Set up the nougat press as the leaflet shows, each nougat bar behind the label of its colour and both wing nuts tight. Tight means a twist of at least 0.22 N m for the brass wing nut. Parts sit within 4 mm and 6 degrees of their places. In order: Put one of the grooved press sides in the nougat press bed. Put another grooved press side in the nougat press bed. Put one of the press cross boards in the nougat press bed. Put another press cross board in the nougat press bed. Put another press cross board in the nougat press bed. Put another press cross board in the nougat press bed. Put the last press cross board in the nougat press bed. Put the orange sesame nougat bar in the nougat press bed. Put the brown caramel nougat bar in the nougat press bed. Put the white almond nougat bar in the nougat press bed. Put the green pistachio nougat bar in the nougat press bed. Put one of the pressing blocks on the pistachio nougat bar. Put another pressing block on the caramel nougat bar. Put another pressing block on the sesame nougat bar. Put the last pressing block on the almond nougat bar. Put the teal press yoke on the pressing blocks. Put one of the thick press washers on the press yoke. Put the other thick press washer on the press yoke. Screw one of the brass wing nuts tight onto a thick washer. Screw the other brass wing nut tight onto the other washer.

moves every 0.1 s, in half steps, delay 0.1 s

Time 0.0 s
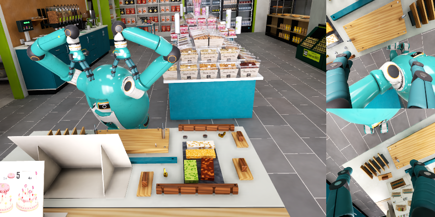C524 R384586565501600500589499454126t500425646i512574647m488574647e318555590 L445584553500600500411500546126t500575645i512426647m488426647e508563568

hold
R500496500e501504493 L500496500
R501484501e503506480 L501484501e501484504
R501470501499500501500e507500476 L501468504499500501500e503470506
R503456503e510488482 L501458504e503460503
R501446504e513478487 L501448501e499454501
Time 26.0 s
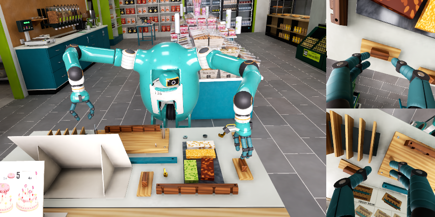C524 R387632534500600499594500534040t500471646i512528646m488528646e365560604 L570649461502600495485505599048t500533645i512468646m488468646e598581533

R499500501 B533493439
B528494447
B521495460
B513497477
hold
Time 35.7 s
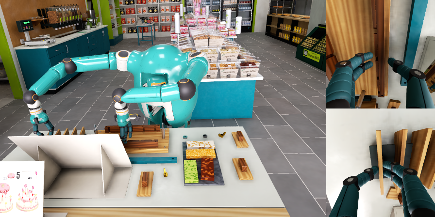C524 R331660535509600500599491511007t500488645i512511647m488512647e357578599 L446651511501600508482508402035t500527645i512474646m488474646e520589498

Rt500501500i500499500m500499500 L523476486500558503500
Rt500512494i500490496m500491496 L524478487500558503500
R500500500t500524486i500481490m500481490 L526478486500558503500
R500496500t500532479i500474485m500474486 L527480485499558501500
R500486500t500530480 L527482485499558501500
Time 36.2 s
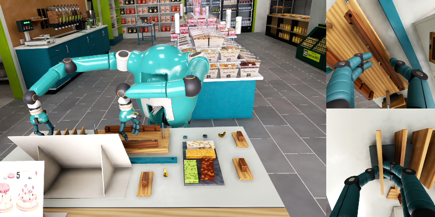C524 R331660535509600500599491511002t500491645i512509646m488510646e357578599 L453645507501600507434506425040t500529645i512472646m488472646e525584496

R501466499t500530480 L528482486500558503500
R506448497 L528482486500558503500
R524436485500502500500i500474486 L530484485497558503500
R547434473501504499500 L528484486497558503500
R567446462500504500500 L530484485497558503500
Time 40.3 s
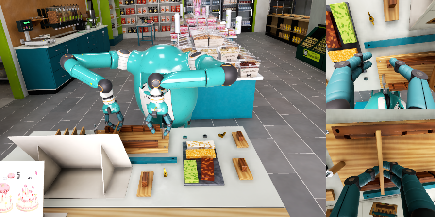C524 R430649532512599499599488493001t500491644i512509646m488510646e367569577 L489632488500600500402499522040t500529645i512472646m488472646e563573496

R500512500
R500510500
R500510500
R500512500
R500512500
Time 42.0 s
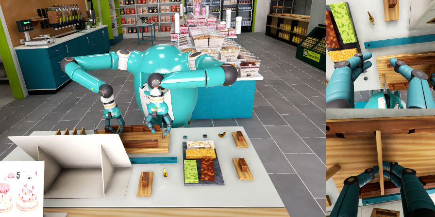C524 R430655532512599499599488493004t500489645i512510646m488510646e367573576 L489632488500600501402499522040t500529645i512472646m488472646e563574496

R490456504t500496500i500505500m500504500
R465454521t500489500i500510500m500510500
R435462537501500501500i500509500
R418474545
R412484551e470474595
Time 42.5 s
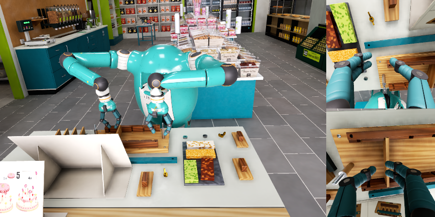C524 R423646536512599499599488493023t500479645i512519647m488519646e363567585 L489632488499600500402499522040t500529645i512472646m488472646e563573496

R409490551t500499501
R409492548501498501500
R408492544
R405492541
R404494534
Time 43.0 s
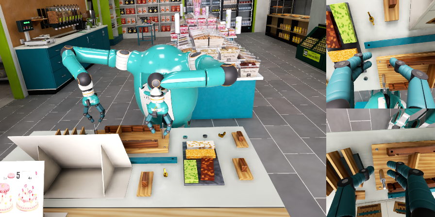C524 R397643549511599499599489494028t500476646i512522647m488522646e356562612 L489631488499600500402499522040t500529645i512472646m488472646e563574496

R404494528501500501500
R401494522
R398492517
R397494512
R398494508500500503500
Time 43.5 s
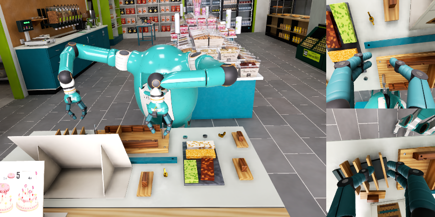C524 R370641556511599499599489494028t500476646i512522647m488522646e357560627 L489632488499600500402499522040t500529645i512472646m488472646e563574496

R398494505
R400496501e500502486
R402502501e497502477
R411508501
R439522501501498501500
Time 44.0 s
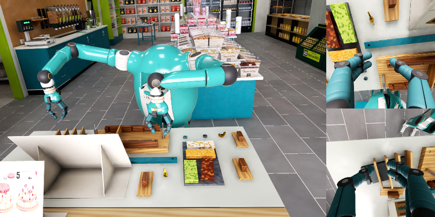C524 R342640557510599499599490494028t500476646i512522647m488522646e357560626 L489631488499600500402499522040t500529645i512472646m488472646e563573496

R469528500
R489518500500500503500
R499506501
hold
hold
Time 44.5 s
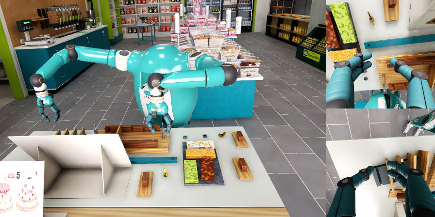C524 R333644557509600500599491494028t500476646i512522647m488522646e356563623 L489632488500600500402499522040t500529645i512472646m488472646e563573496

B499500501
B497499511
B493496529
B489494544
B488494550
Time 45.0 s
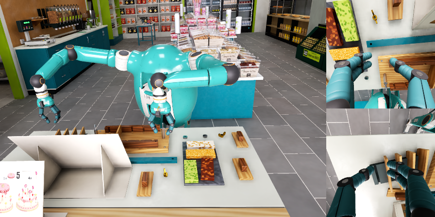C524 R335645552509600500600491498028t500476646i512522647m488522646e355563619 L493632489500600501402499518040t500529645i512472646m488472646e568573500

B489494545
B493496530
hold
hold
hold
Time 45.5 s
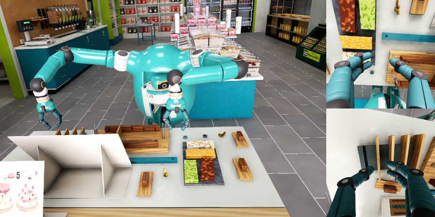C524 R343644537509600501599491511028t500476646i512522647m488522646e354563605 L508631496499600500400499504040t500529645i512472646m488472646e581573516

hold
hold
hold
hold
R500518497t500502500i500498500m500499500
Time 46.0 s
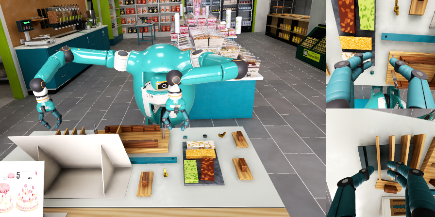C524 R343644537509600501599491511028t500476646i512522647m488522646e354563606 L508632495499600500400499505040t500529645i512472646m488472646e580573516

R499538496t500506500i500495500m500495500
R499554496499500499500
R499560496t500506500i500495500m500495500
R499550499t500506500i500495500m500495500
R500534500t500506500i500495500m500495500
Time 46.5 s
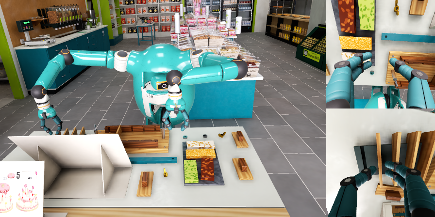C524 R343655536509600501599490511018t500483646i512517647m488517647e354567602 L508632495499600500400499505040t500529645i512472646m488472646e580573516

R500516500t500506500i500495500m500495500
Rt500506500i500495500m500495500
R500502500t500506500i500495500m500495500
Rt500502499i500499500m500499500
Rt500514492i500490495m500490495
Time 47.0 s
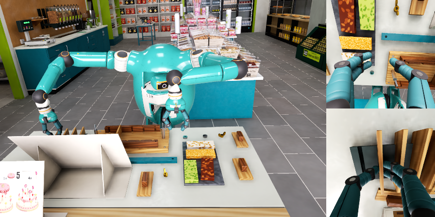C524 R343660536509600500599491511005t500490647i512512647m488512647e354569601 L508631495499600500400499505040t500529645i512472646m488472646e580573516

R501500501t500525485i500480490m500481490
R500494500t500532478i500474486m500474486
R500484500
R501466499t500530480i500474486
R506450494
